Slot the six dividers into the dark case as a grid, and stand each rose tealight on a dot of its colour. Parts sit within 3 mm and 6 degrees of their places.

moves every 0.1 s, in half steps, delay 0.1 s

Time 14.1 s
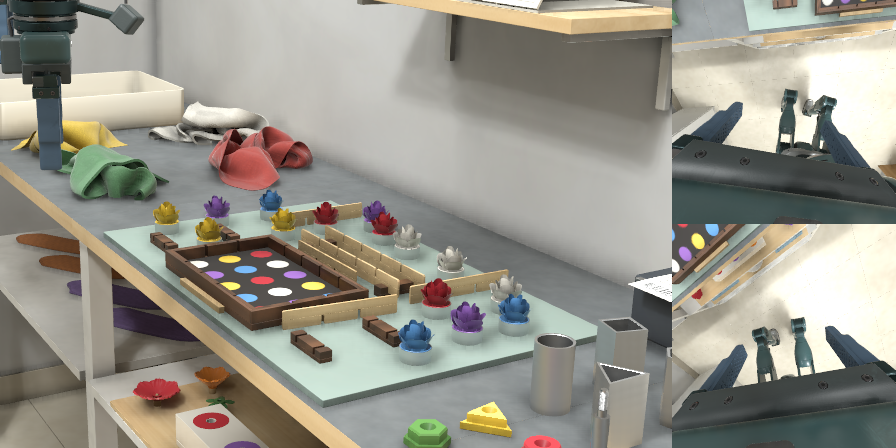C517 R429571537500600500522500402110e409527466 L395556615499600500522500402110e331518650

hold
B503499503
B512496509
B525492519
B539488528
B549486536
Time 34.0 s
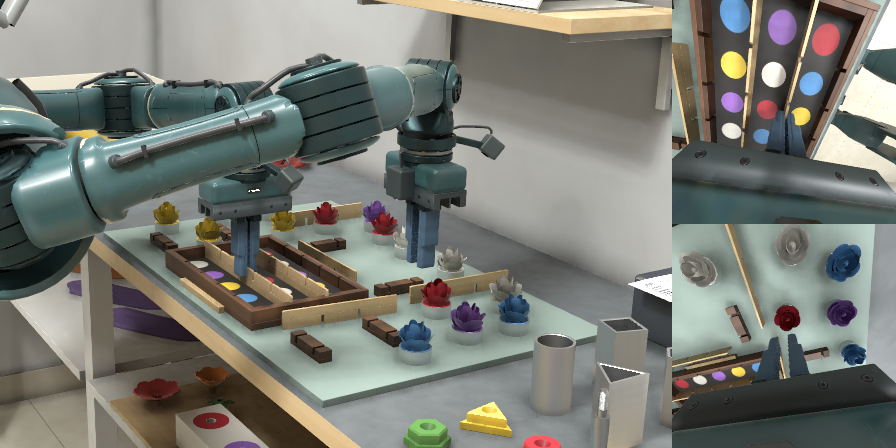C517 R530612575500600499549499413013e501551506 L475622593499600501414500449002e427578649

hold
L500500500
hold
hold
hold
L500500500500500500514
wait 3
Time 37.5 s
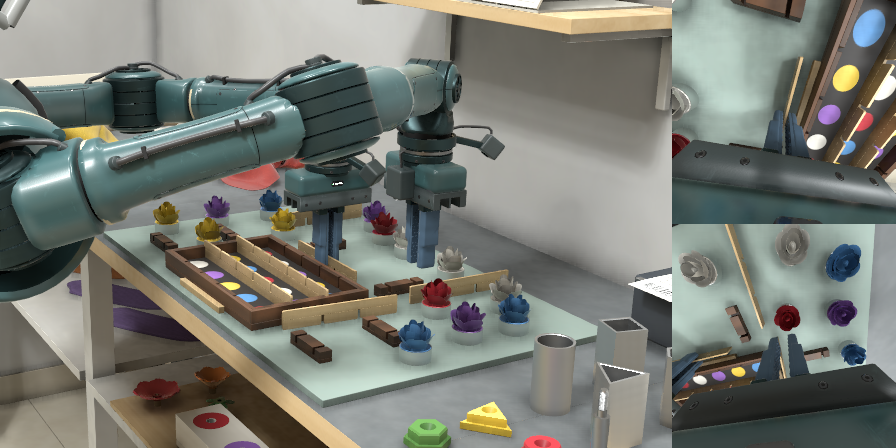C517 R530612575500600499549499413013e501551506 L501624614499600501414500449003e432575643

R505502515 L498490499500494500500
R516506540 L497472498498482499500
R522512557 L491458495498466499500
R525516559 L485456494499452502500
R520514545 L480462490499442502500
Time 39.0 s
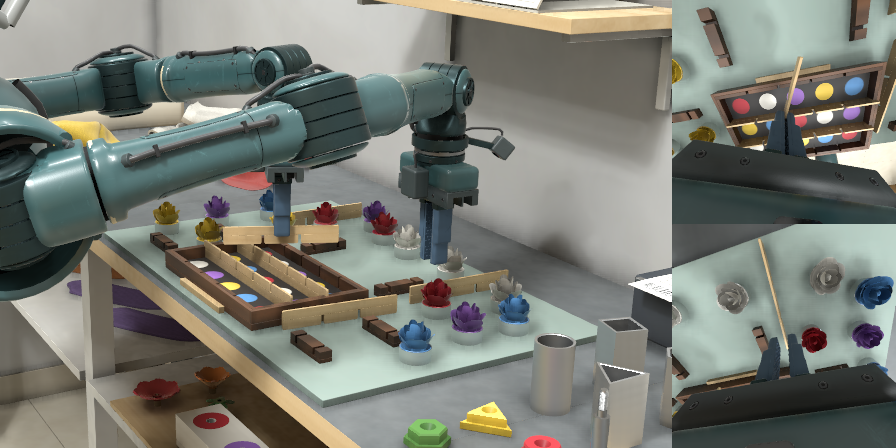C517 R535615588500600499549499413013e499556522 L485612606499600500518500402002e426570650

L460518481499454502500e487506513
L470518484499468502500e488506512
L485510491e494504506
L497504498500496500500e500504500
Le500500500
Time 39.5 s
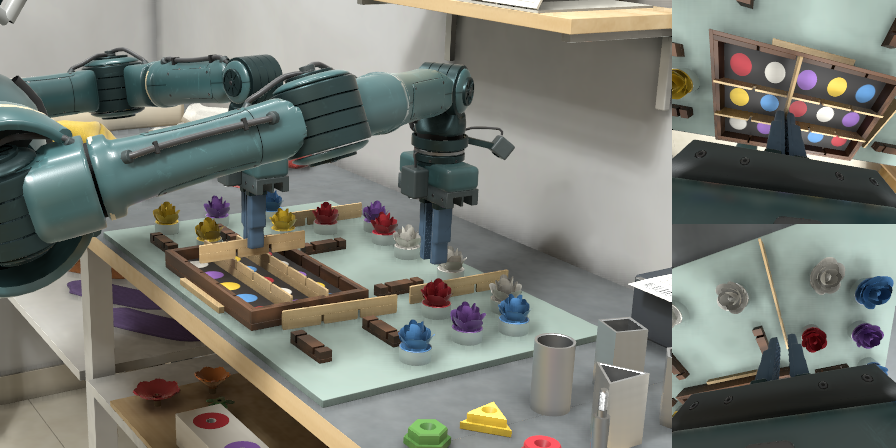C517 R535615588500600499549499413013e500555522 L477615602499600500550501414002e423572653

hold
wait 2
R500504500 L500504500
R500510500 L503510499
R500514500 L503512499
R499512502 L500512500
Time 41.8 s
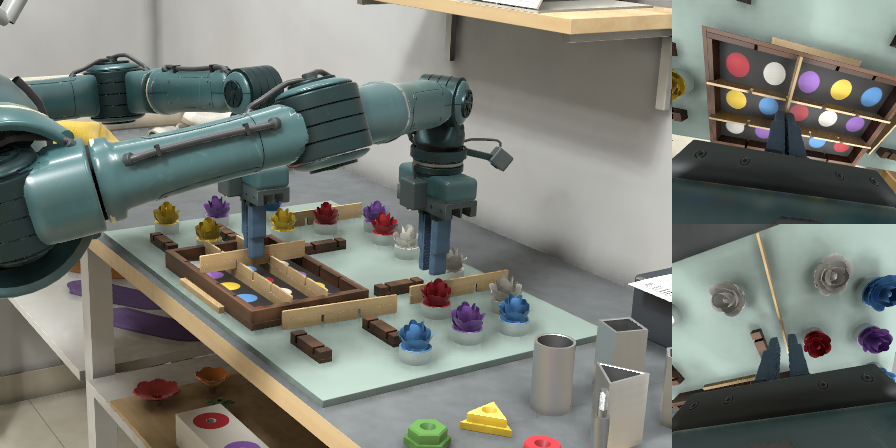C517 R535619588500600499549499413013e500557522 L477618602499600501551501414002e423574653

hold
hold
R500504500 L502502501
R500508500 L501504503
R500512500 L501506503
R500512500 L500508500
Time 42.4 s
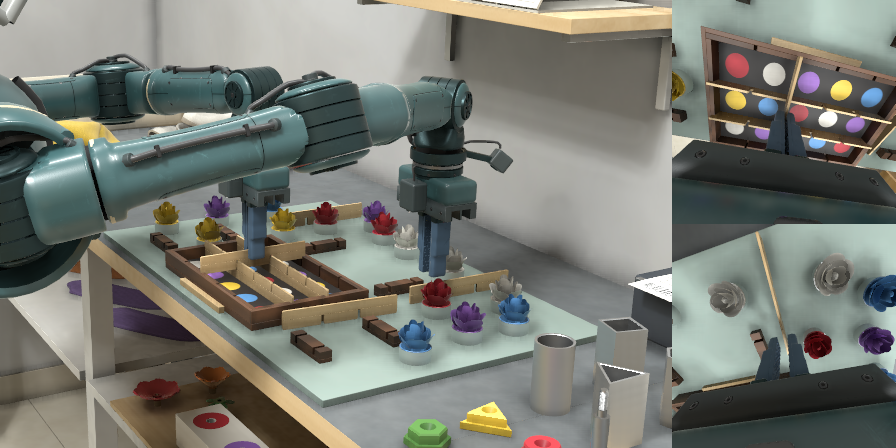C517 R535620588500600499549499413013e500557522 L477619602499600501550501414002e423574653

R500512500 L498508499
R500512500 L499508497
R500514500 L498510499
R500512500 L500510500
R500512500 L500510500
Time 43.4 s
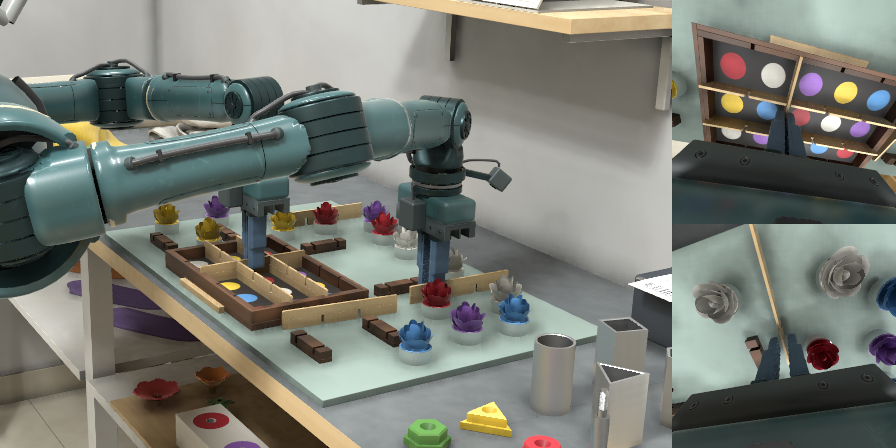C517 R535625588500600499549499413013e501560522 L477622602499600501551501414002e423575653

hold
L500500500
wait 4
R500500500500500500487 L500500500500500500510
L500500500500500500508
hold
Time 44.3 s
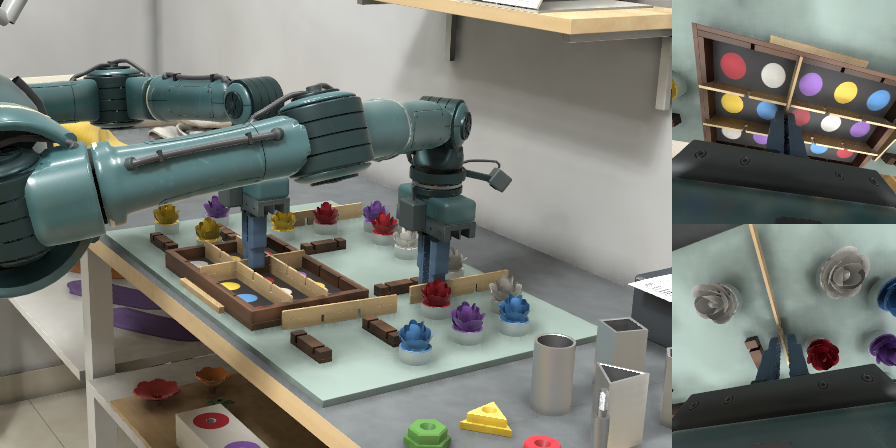C517 R535625588500600499549499413008e501560522 L477622602499600501550501414008e423575653

hold
L502486501
L501460503
R497490501 L506442522
R491470499 L517444554
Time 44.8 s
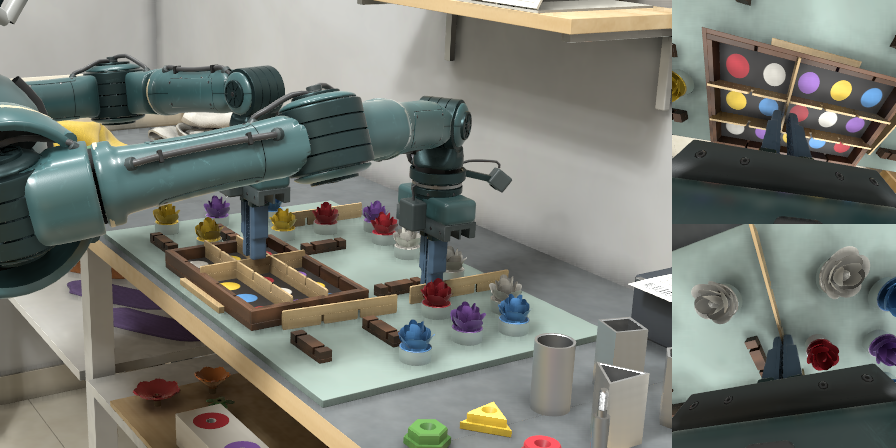C517 R535625588500600499549499413002e501560522 L477617602499600501550501414010e423574653

R470452499 L525462583
R440446499 L529484596
R415456498500498500500 L529500603
R403470496 L531506605
R396484494 L531508605
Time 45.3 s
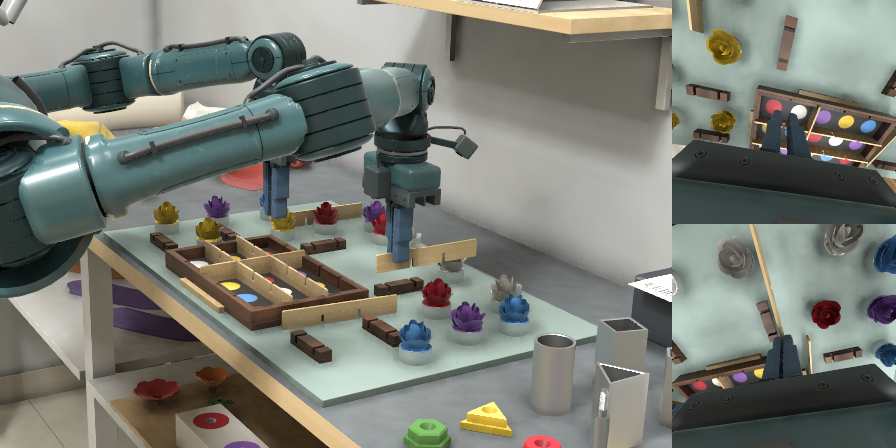C517 R519614587501600500549499413002e500551515 L484611627498600500550501414010e418570658

R393492497e494472483 L531508605
R393498497499498502500e493474491 L531508605501500498500e497492501
R393500497e492478498 L530508602
R394502498502498501500e492480502 L532508603
R394504498500498500500 L533508601
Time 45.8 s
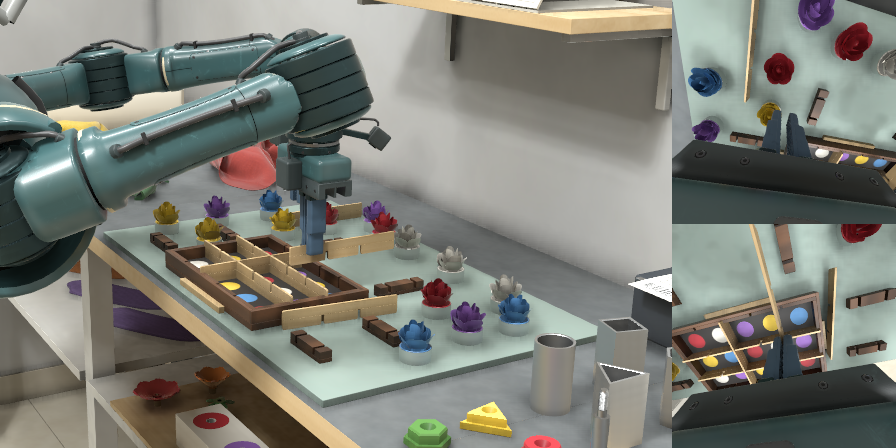C517 R494613586500600500550499414002e499546512 L491613651498600499550500414010e417570658

R403510498 L530506595
R422518498 L526506581
R448518497 L517504557
R478510498 L511502525
hold
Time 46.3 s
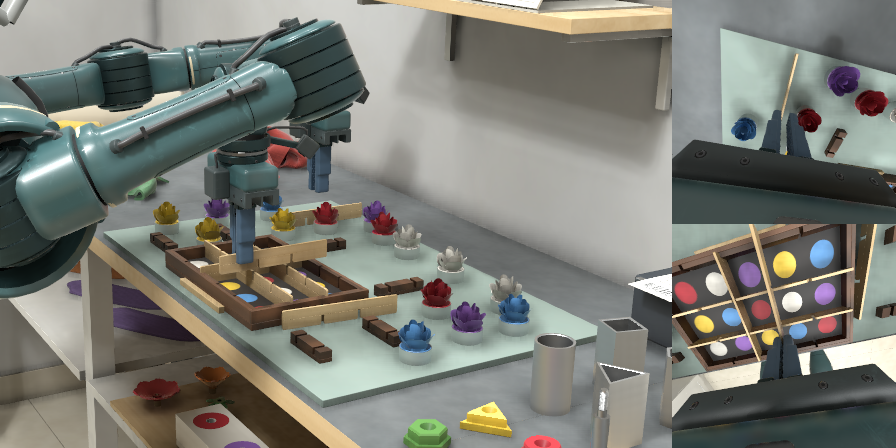C517 R474616585500600500551499414002e497543516 L497614671498600499550500414010e426568650

R500500500
R500500500
R500502500 L500502500
R500506500501498503500 L500506500
R498510499 L500510500
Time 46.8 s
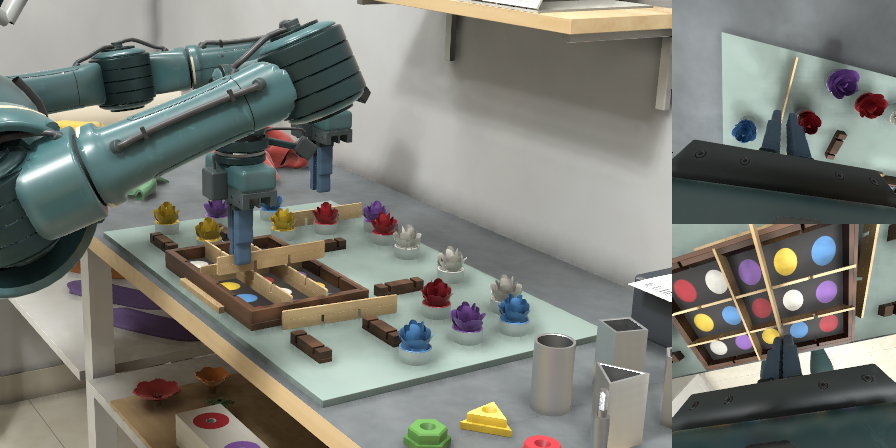C517 R474616585500600500551500414002e497543516 L497614671499600500550500414010e427568649

R498510499 L501512498
R500510500 L501512498
R500512500 L500512500
R500512500 L500510500
hold
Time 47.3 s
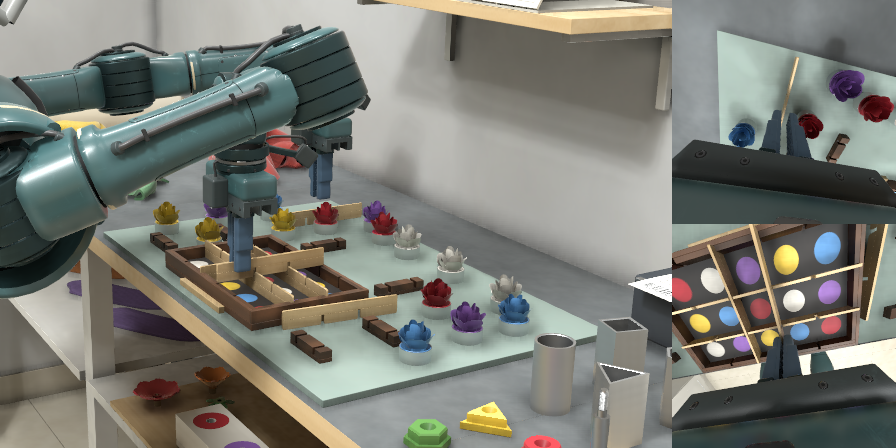C517 R474619585499600500552500414002e498544516 L498617671499600500550500414010e427569650

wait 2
L500500500
R500504500 L500506500
R500506500 L500510500
R500508500 L500512500
R500508500 L500512500
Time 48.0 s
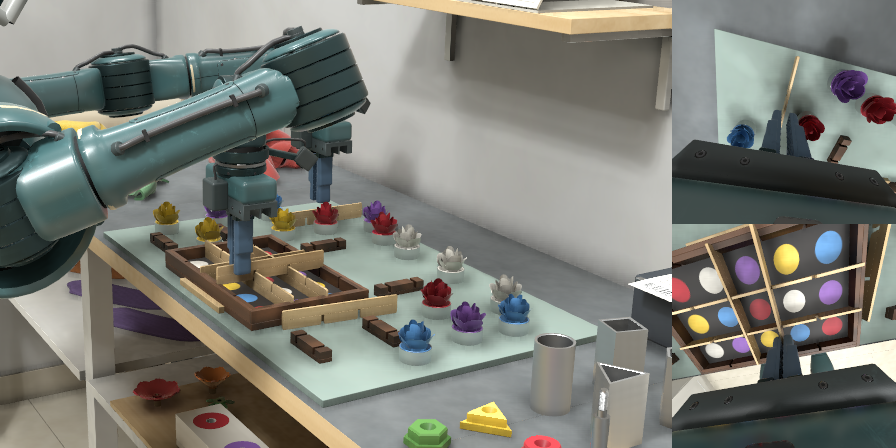C517 R474619585499600500552501414002e498545516 L497619671499600500550500414010e426570650

R498508499 L500512500
R498510499 L500514500
R498510499 L500512500
R500512500 L500512500
R500512500 L500512500
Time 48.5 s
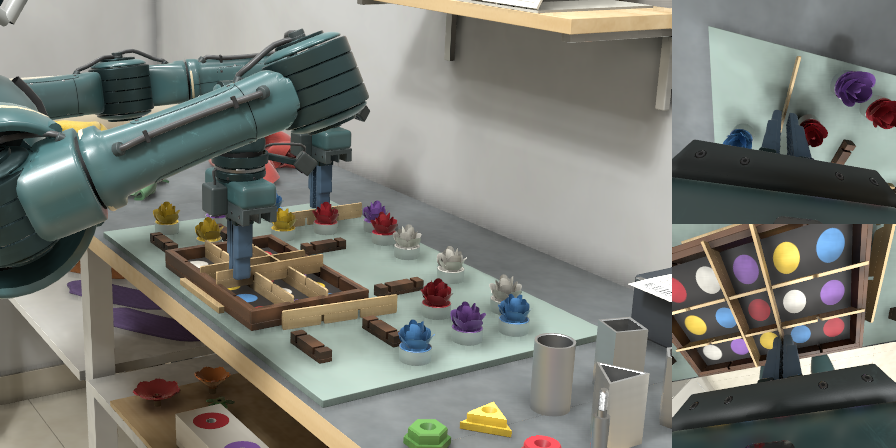C517 R473621585499600500552501414002e498546516 L497622671499600500550500414010e426572650

R500512500500500500500 L500512500
R500510500 L502510501
R500508500 L502506501
hold
hold
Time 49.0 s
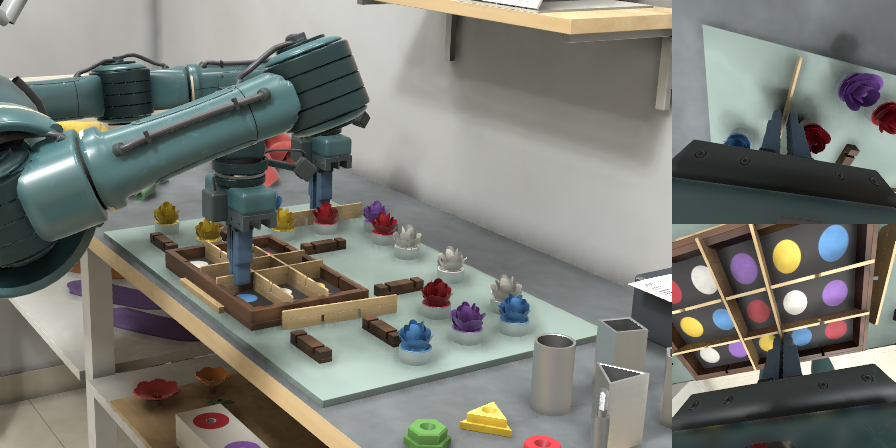C517 R473623585499600500552501414002e498546517 L498624671499600500550500414010e426573650

R500500500
hold
hold
hold
R500500500500500500511 L500500500500500500490
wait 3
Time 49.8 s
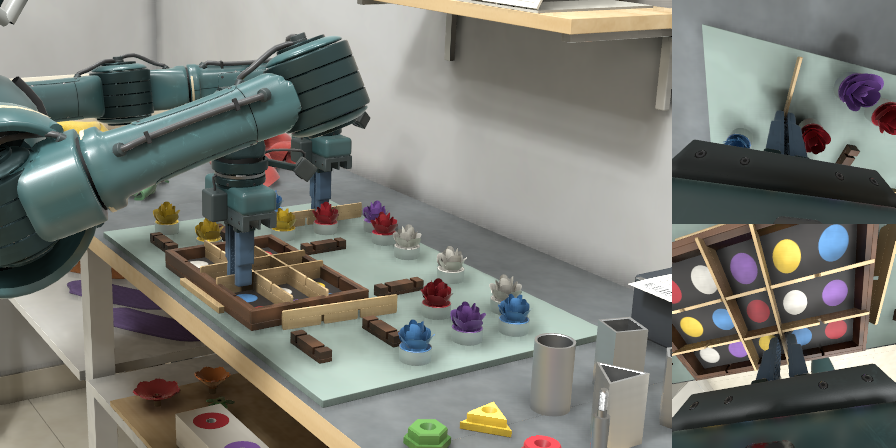C517 R473623585499600500552501414013e498547517 L498624671499600500550500414003e426573650

R500496500 L498496499
R503474499 L497474493
R510450499 L495450485
R537442492500502500500 L482432459
R569452485500504500500 L468432432
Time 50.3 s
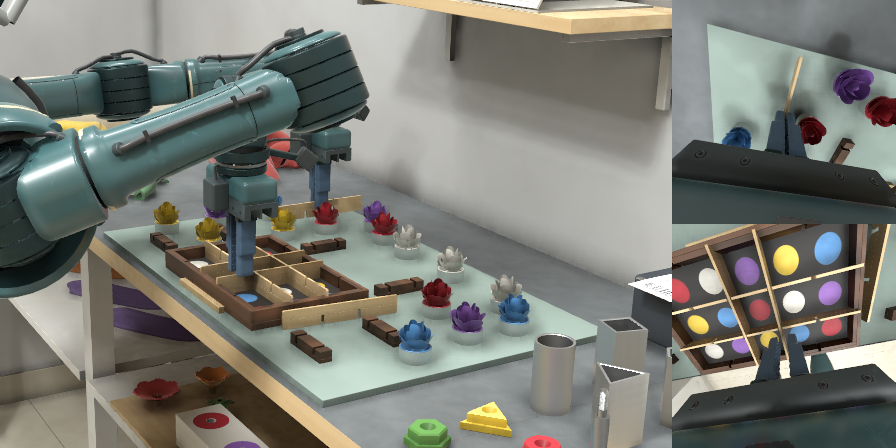C517 R475616585500600500552501414013e498544514 L497618669499600500550500414002e423570653

R591476480500506500500 L458448410
R598496479500506500500 L452468397e460498532
R601510479498506499500e509514473 L451486391e467502524
R604512478498506499500e508512479 L449496390e478504517
R604510478500508500500 L450500389
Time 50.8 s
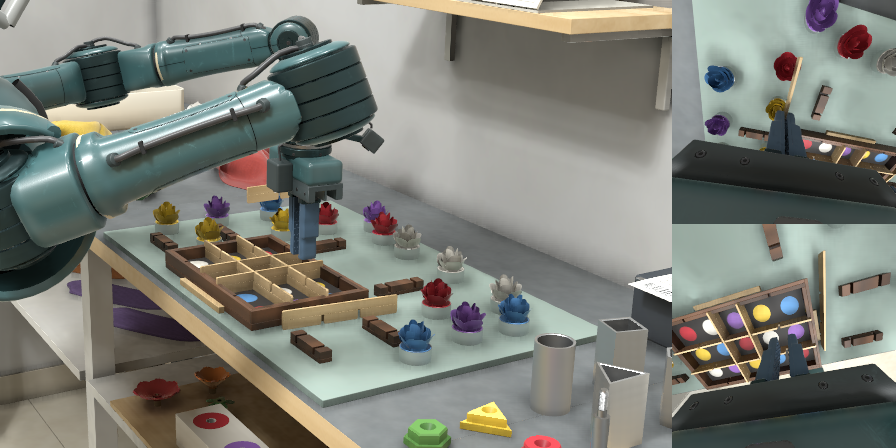C517 R496612581499600500548500412013e500546506 L487608648499600501550501414002e415569660

R601512479500506500500 L447504389e492496505
R587510482501504498500 L449506390e497484501
R569508485501504498500 L451514394
R540504491 L461532414
L473546440
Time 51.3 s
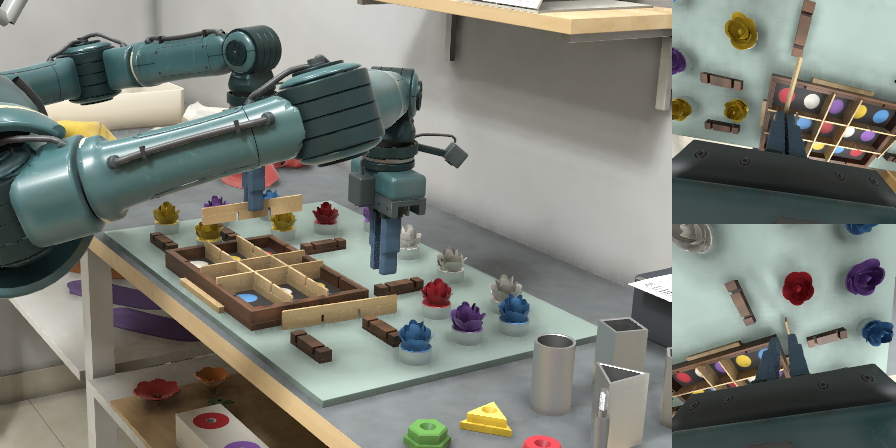C517 R521615575499600500543500410013e502551503 L473610618500600501550501414002e413569661

L486534468
hold
hold
hold
L500502500
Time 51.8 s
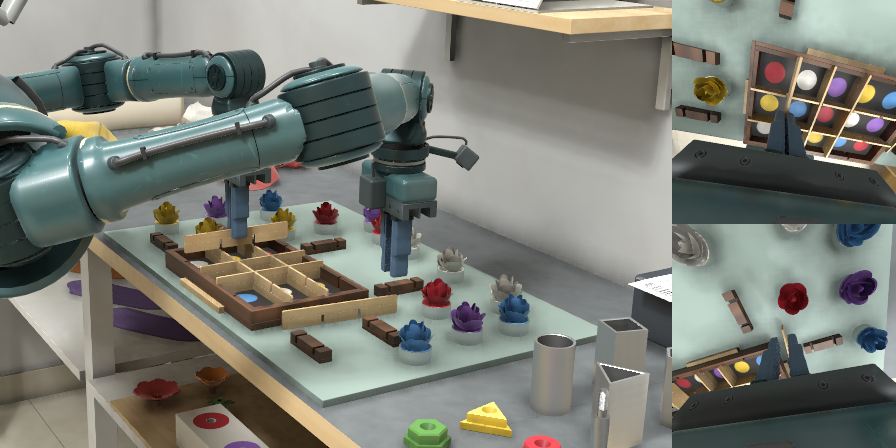C517 R522615575500600500543500410013e502551503 L471615612499600501550501414002e414571660

R496502500 L500506500
R492504498 L502510501
R490504497 L502512501
R490504497 L502512501
R490504497 L500512500
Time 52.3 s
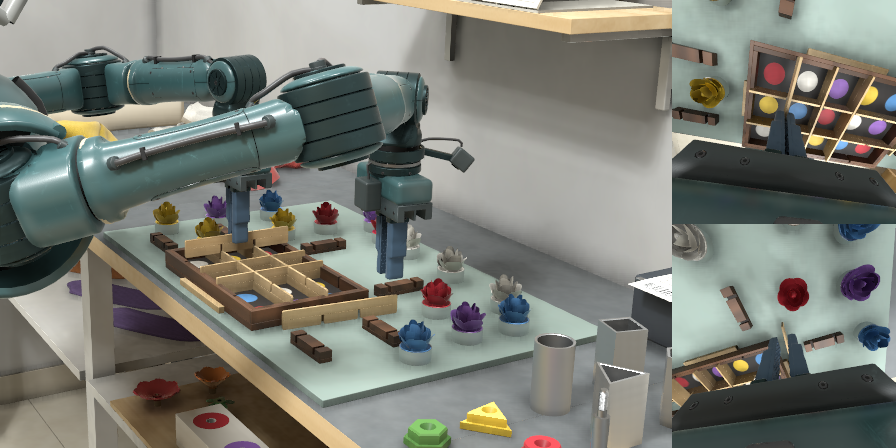C517 R520616575500600500543500410013e502551502 L471617612499600501550501414002e414572660

R491504495 L500510500
R495504497 L500508500
R498502499
hold
hold
L503506499
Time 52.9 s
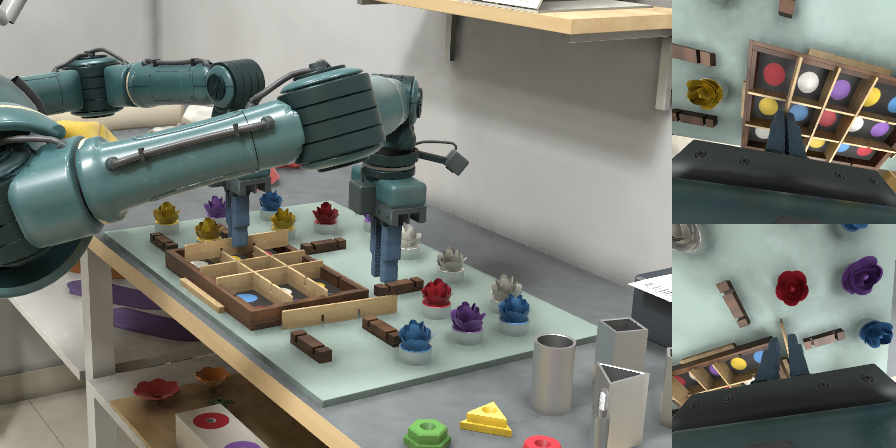C517 R519616574500600500543500410013e502551501 L471618612500600501550501414002e414573661

L504504498
L503502499
L501502503499500502500
L497502505
L496504502
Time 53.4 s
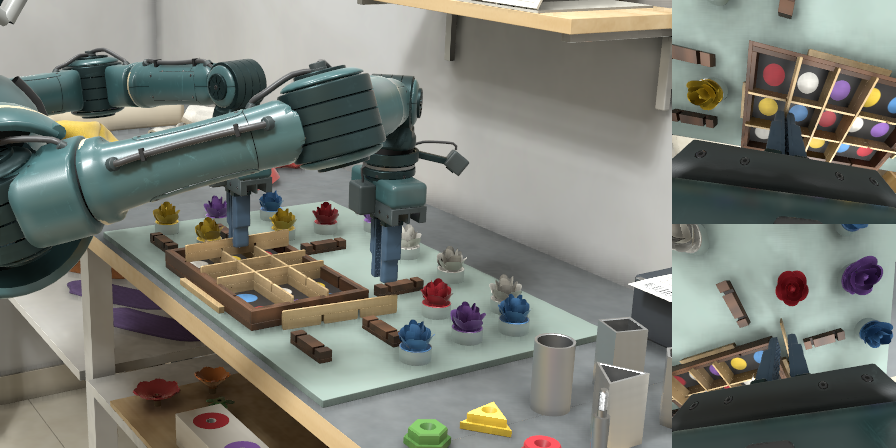C517 R519616574500600500543500410013e502551501 L471618612499600501550501414002e414573660

L496504500
L499504495
L501504494
L501502498
L502502501
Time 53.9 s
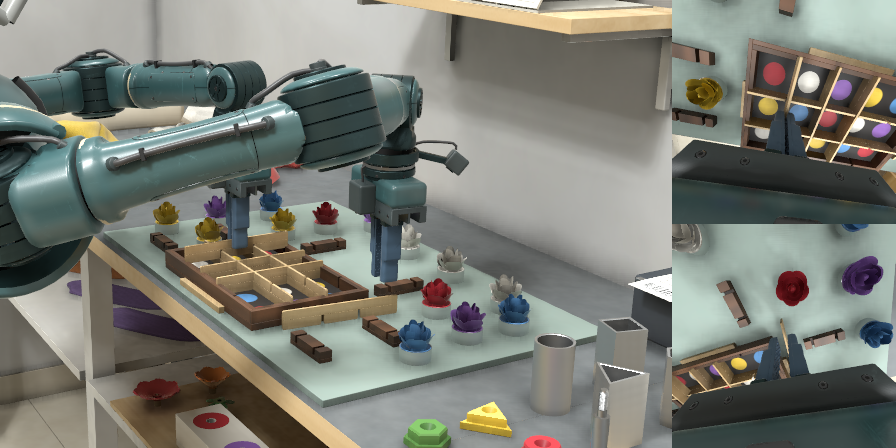C517 R519616574500600500543500410013e502551501 L471618612499600501551502414002e414573660

hold
hold
hold
R498502499
R496506500 L502502501
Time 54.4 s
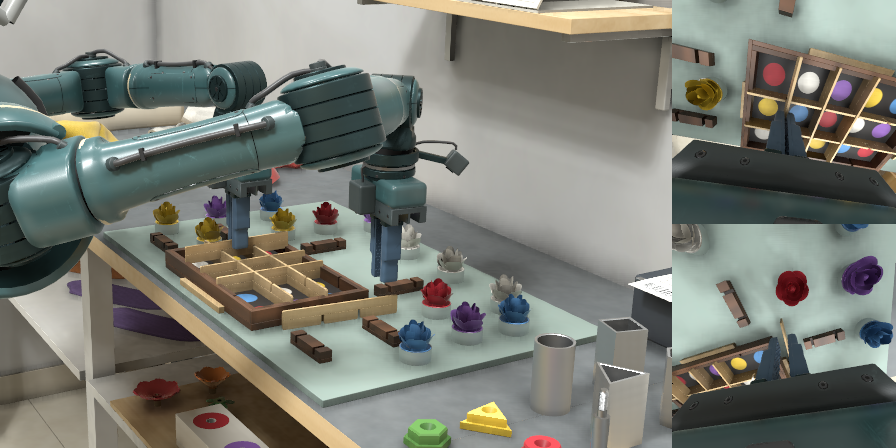C517 R519616574500600500543500410013e502551501 L471619612499600501551501414002e414573660

R492508498 L502504501
R492508498 L501506503
R495510497
R497512498 L500506500
R497512498498500499500 L500508500
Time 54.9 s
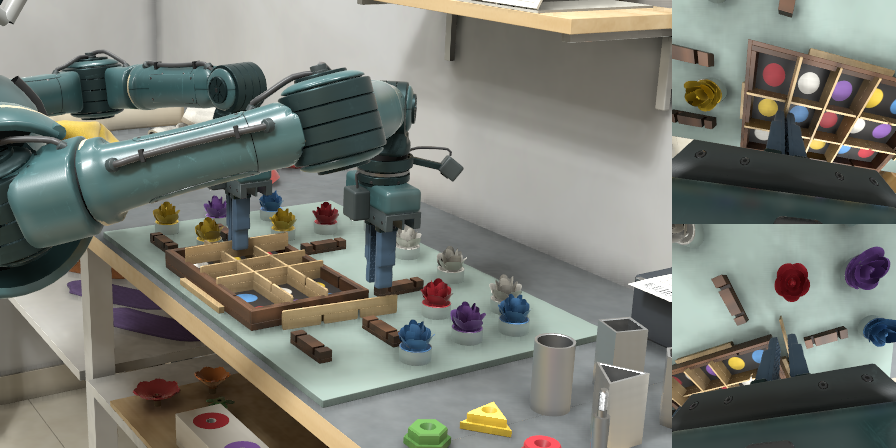C517 R517619574500600500543500410013e502552500 L471619612499600501551501414002e414574660

R498512499 L499508497
R500512500 L499508497
R500512500 L498510499
R500512500 L500512500
R500514500 L500514500
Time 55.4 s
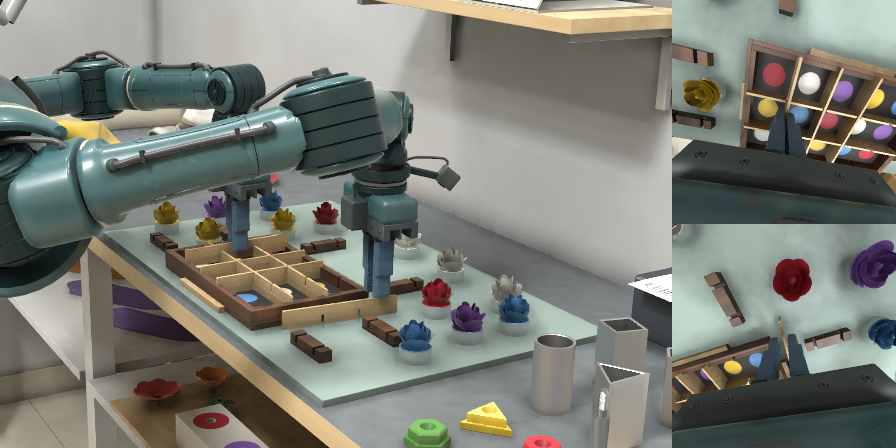C517 R517622573500600500543500410013e503553501 L471620612499600501551501414002e414574661

R500512500 L500510500
R500512500 L500508500
R500512500 L500508500
R502512501 L500508500
L500508500
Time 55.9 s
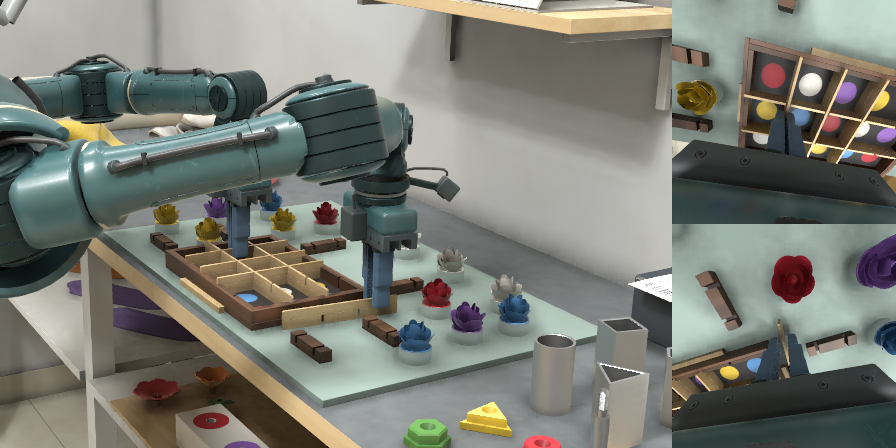C517 R516625573500600500543500410013e503554501 L471622612499600501551501414002e414575660

L500506500
hold
hold
L500500500500500500500
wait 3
R500500500500500500487 L500500500500500500540
L500500500500500500540
L500500500500500500540
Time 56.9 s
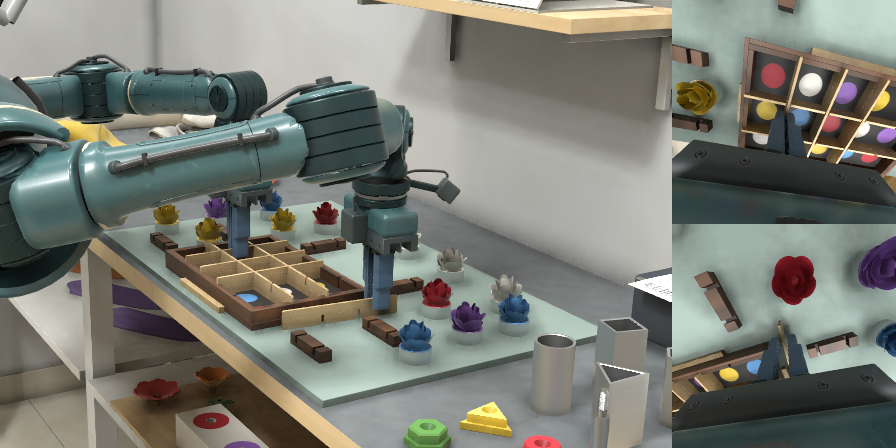C517 R517625573500600500543500410008e503555501 L471622612499600501551501414006e414575660

L500500500500500500537
hold
hold
hold
hold
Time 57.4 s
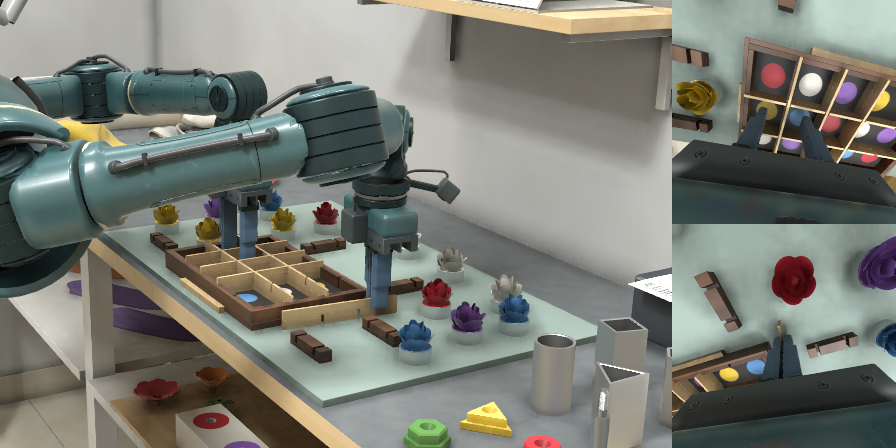C517 R517625573500600500543500410002e503555501 L471622612499600501551501414051e414575660

R498494499 L502490504
R497478501 L506466510500496500500
R491458507500496500500 L515446525500488500500
R476440521500492500500 L531442549500476500500
R457442537500490500500 L542454569500468500500
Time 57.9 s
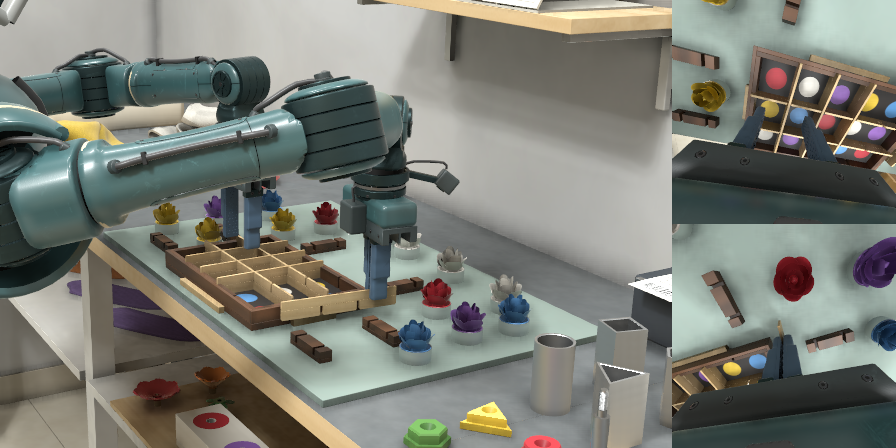C517 R516621574500600500544500410002e503553501 L472616615499600501554501416052e414572660

R438464549500490500500 L545472578500464500500
R434492552499490502500 L546488576501462498500
R445514546499492502500 L545500573501462498500
R463522531e495500532 L545504573500462500500
R482516515 L543508572500462500500
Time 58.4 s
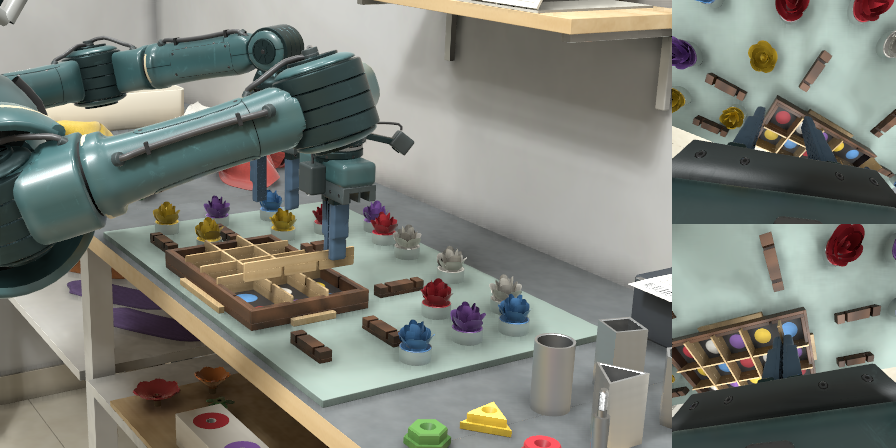C517 R501615586500600499551499414002e500549512 L484609635499600500580501439052e416569659

L545508573503462499500
L549510578503462499500
L551510579501464498500e535486469
L547508574501472498500e539488462
L535504558501480498500
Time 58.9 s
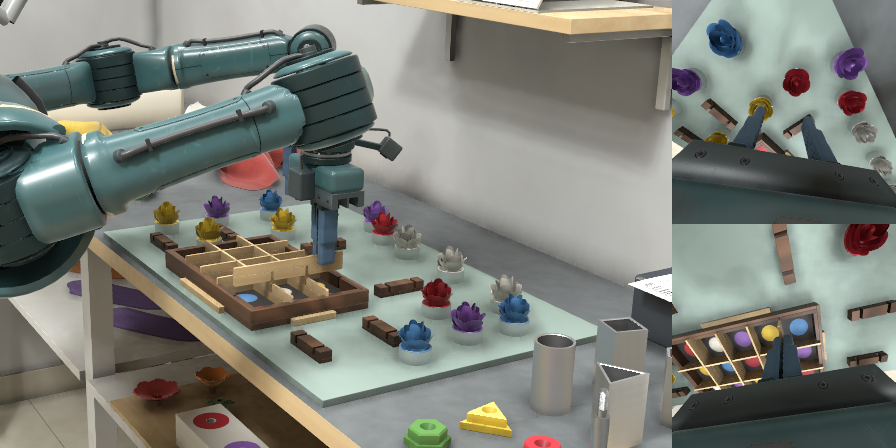C517 R500616587500600499552500414002e500549513 L495612653498600500594502466052e422568654

L519504530
hold
hold
hold
R500504500501500498500 L501504498
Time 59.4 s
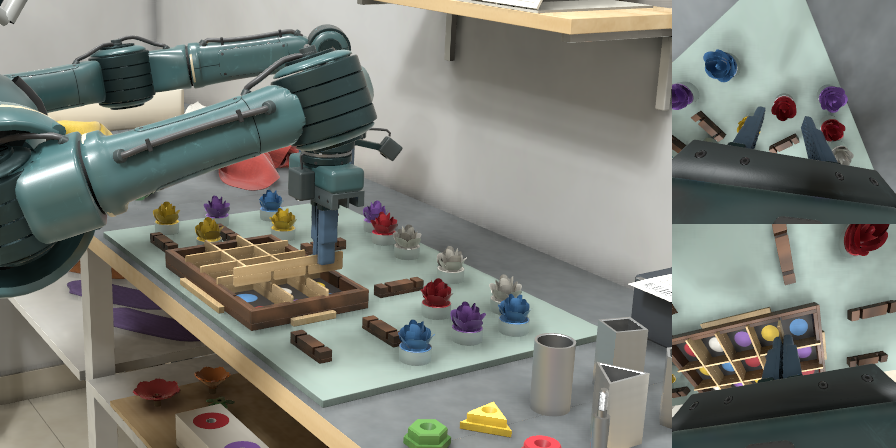C517 R500616587500600499552500414002e500549513 L500612660499600500597501475052e427567649

R500508500 L501508498
R500510500501500498500 L501512498
R500510500 L500512500
R500512500 L500512500
R500512500 L500512500
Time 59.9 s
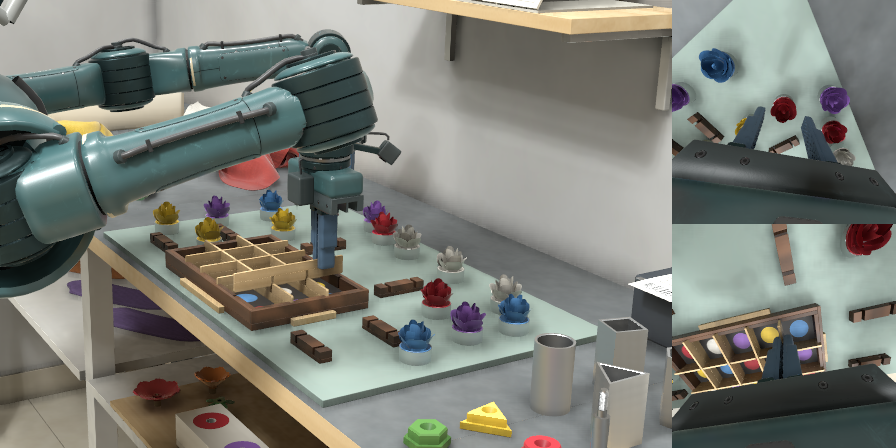C517 R500618587501600500552500414002e500550513 L500614660499600500597501475052e426568650

R500510500
hold
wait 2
R502502501501498498500
R503500499502496497500
R502500501502500497500
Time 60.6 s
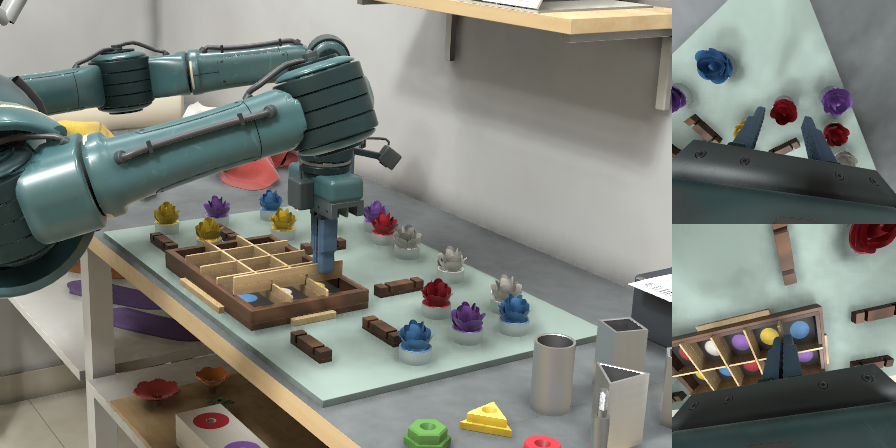C517 R500619587500600500552500414002e501550513 L500616660499600500597501475052e426569650

R502502501501504498500
hold
R500502500500498500500
hold
R498502499
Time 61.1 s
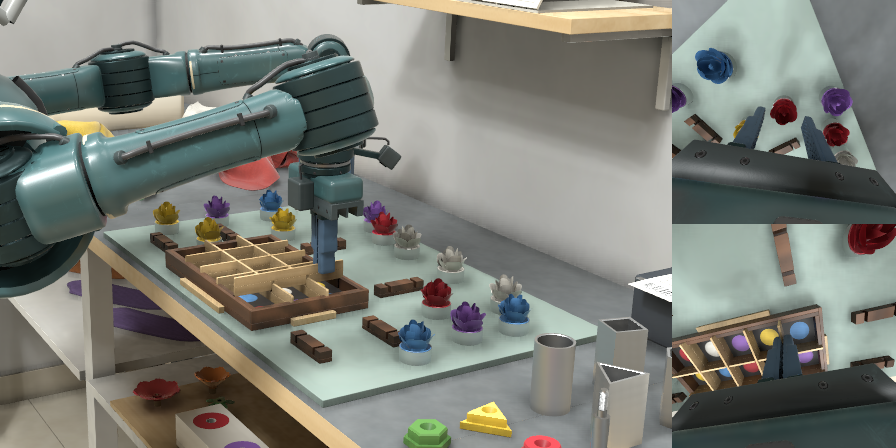C517 R500619587501600501552500414002e501550512 L500616660499600500597501475052e426569650

hold
hold
hold
R502502501
R504502500501496498500
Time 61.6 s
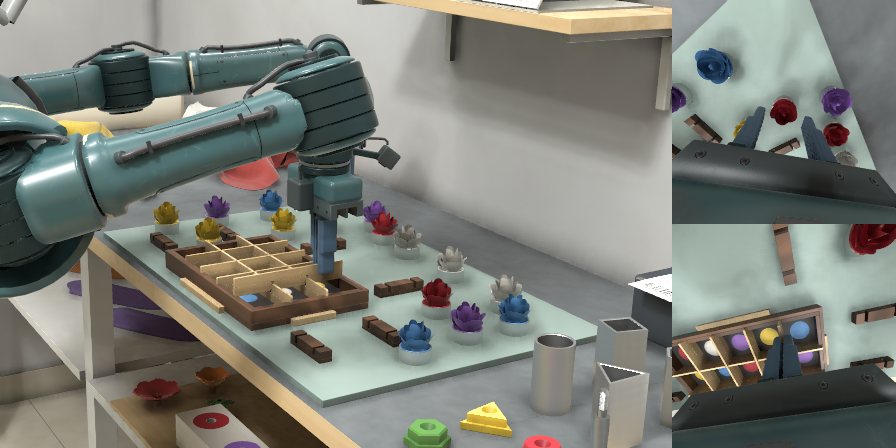C517 R500619587501600501552500415002e501550512 L500616660499600500597501475052e426569650

R503502502501500498500
R502502501501506498500
hold
R500502500500498500500
hold
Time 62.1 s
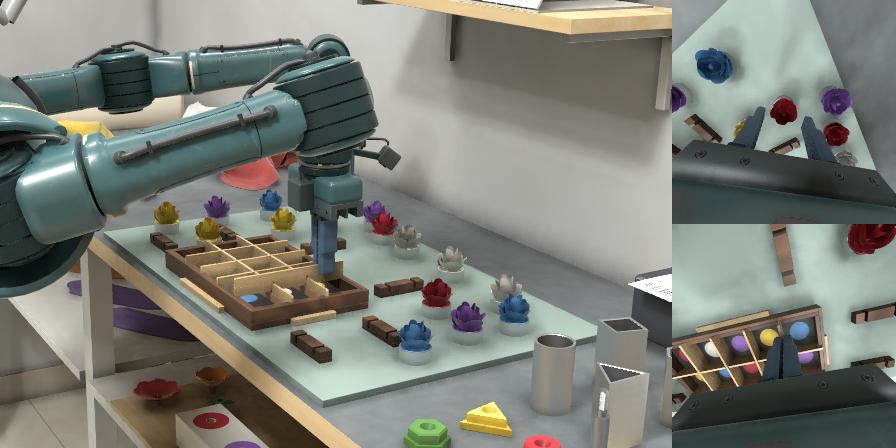C517 R500619587501600501551500414002e501550512 L500616660499600500597501475052e426569650

R498502499
hold
hold
R500502500
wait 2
R500504500 L500504500
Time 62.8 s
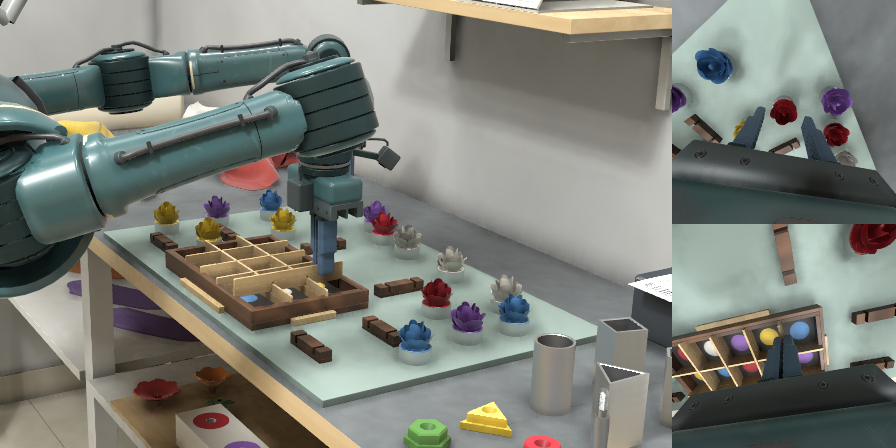C517 R500619587501600501552500415002e501551512 L500616660499600500597501475052e426569650

R498506499 L501510498
R500508500499500502500 L500514500
R502510501 L500512500
R502512501 L500512500
R500512500 L500512500
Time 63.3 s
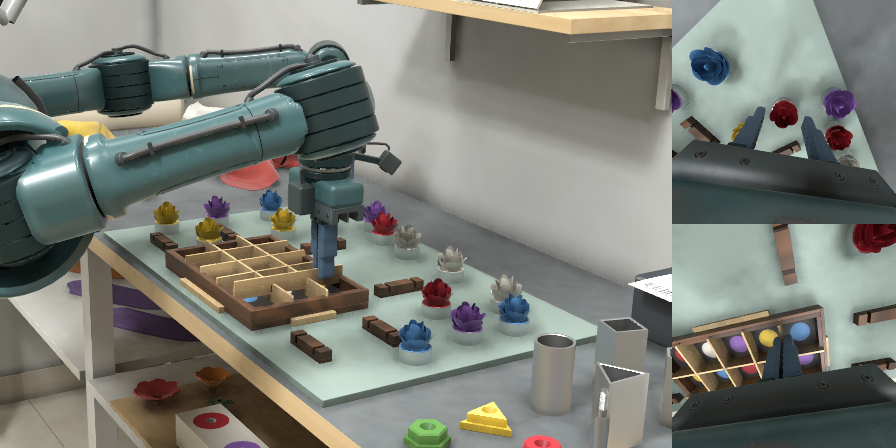C517 R500621587500600500552500415002e501552513 L500619660499600500597501475052e426570650

R500514500 L500512500
R500514500 L500512500
R500510500
L500504500
hold
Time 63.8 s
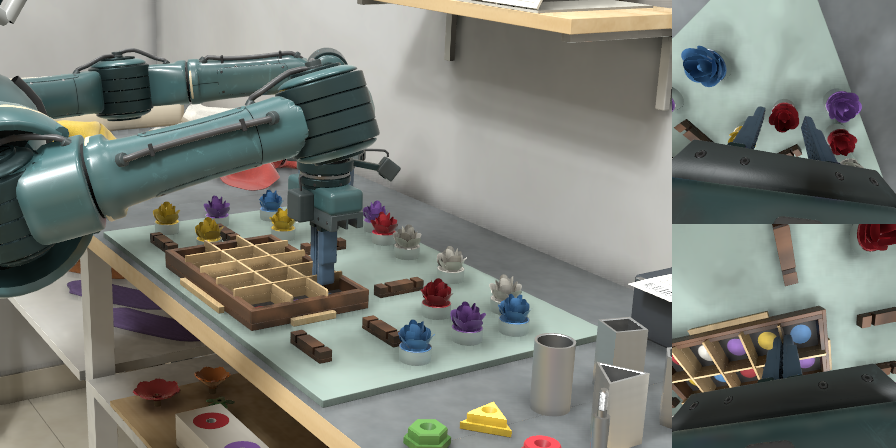C517 R500623587501600500552500415002e501552513 L500621660499600500597501475052e426572650

hold
R500500500
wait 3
R500500500500500500540 L502500501500500500484
R500500500500500500540
R500500500500500500540
R500500500500500500537
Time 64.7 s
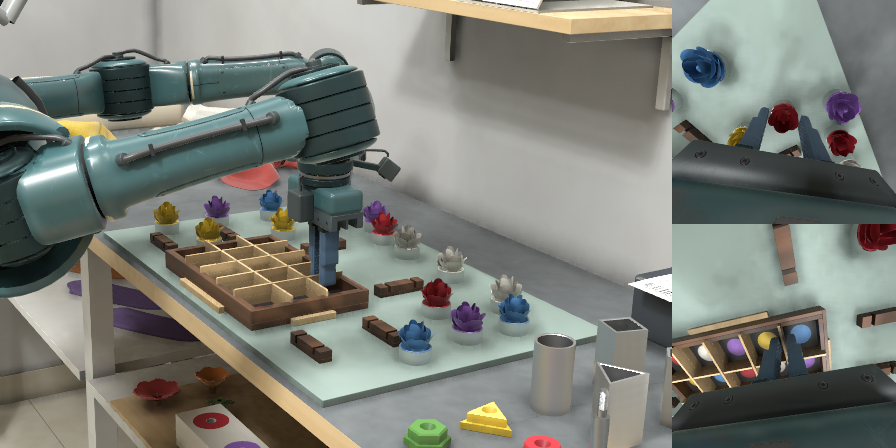C517 R500623587500600500552500415015e501552513 L500621660499600500597501475041e426572650

hold
hold
hold
hold
hold
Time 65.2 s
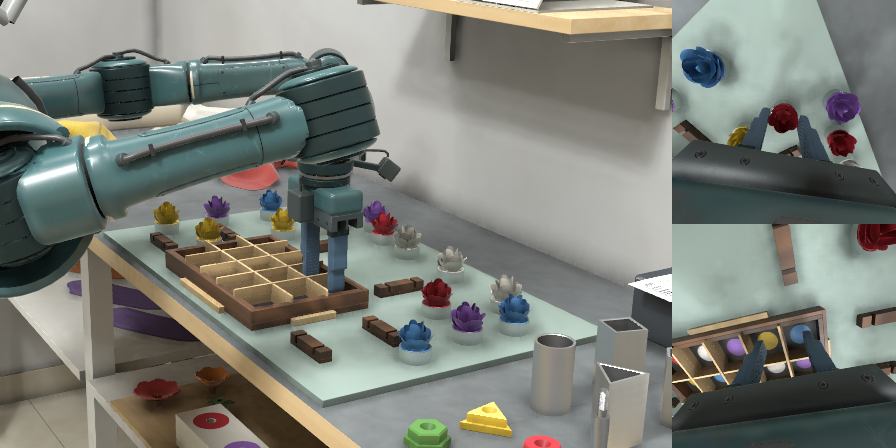C517 R500623587500600500552500415052e501552513 L500621660499600500597501475040e426572650

R503486495 L497486493
R507466488 L494466483
R517450468 L488452458
R530446446501502498500 L477452428
R540452429502502497500 L469460407
R544462419502500497500 L465472398
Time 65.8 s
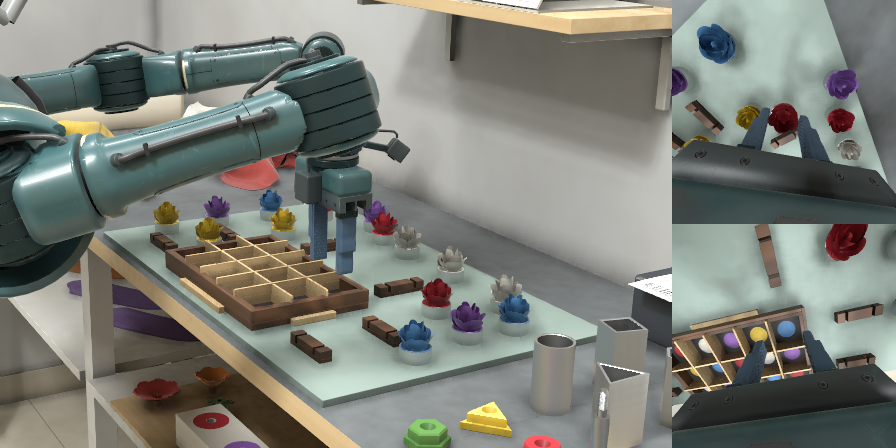C517 R504614581501600500552500414052e501549506 L498613652499600500597501475040e423569653

R544472414e495492415 L467482394e494494506
R547478414501500498500e492496416 L467488392e499494497
R542482422501500498500e490502427 L466490393e506496494
R534486434501500498500e489504440 L464492392
R523492458 L466492393
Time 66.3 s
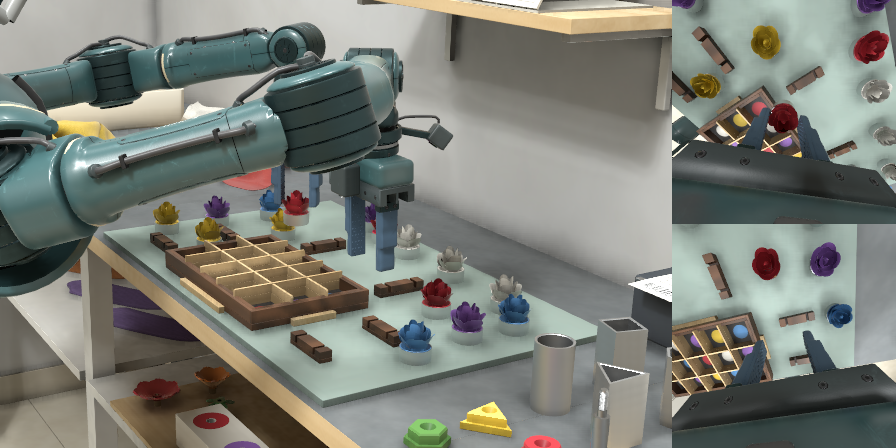C517 R515606560503600502552500414052e500548484 L489608625499600501597501475040e422568654

L467490392499500502500e521480477
R502500497 L471490401e523472474
L473492416e518480478
L482496445e516490481
L491500476
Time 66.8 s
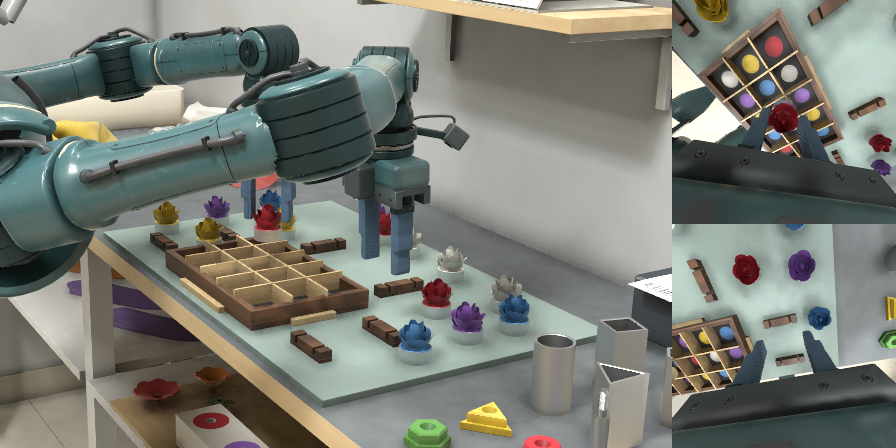C517 R518605554504600502552500414052e499548479 L481605599499600502597501475040e427564649

hold
hold
L502504501
L502522501
L502542501
